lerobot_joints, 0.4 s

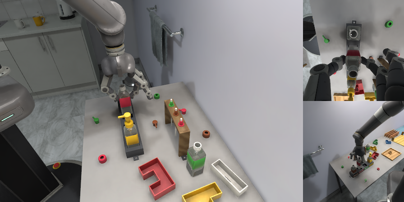R joints -43 28 22 114 -27 48 8, 293 430 140, -1 0 -100, 61 79 -1, 35, tips 0 -31 175, 30 94 176, 0 27 178, -30 94 176. Torso joints 703. Base. Camera 770 63 578, -53 57 -63, 77 63 -7
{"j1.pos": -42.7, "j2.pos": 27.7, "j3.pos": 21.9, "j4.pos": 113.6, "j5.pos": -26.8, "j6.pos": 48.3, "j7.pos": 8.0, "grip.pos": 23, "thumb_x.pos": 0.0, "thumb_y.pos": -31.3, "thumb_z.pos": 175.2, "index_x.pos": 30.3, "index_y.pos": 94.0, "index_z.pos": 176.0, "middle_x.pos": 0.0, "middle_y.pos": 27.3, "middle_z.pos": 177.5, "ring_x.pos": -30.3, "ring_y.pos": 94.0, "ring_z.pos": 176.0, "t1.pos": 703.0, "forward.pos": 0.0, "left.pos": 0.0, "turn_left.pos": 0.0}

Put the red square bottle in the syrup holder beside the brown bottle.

{"j1.pos": -43.1, "j2.pos": 27.7, "j3.pos": 21.6, "j4.pos": 114.4, "j5.pos": -26.8, "j6.pos": 46.7, "j7.pos": 9.2, "grip.pos": 14, "thumb_x.pos": 0.0, "thumb_y.pos": -9.0, "thumb_z.pos": 167.6, "index_x.pos": 30.3, "index_y.pos": 94.1, "index_z.pos": 175.9, "middle_x.pos": 0.0, "middle_y.pos": -6.4, "middle_z.pos": 163.7, "ring_x.pos": -30.3, "ring_y.pos": 94.1, "ring_z.pos": 176.0, "t1.pos": 702.9, "forward.pos": 0.0, "left.pos": 0.0, "turn_left.pos": 0.0}
